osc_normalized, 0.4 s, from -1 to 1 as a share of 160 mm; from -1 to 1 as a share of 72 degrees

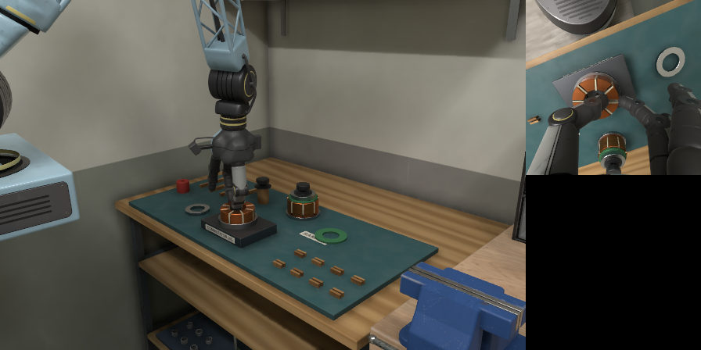R 574 44 86, 1 8 -100, 34 94 8, 15, tips 0 -20 176, 30 99 175, 0 18 178, -30 100 175. Camera -25 -826 497, 59 74 -32, 78 -63 -3

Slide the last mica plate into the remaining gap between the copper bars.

[0.000, 0.000, 0.000, 0.000, 0.000, 0.000, 0.81, 0.000, -0.040, 0.014, 0.000, 0.000, 0.000, 0.000, 0.058, 0.022, 0.000, 0.000, 0.000]
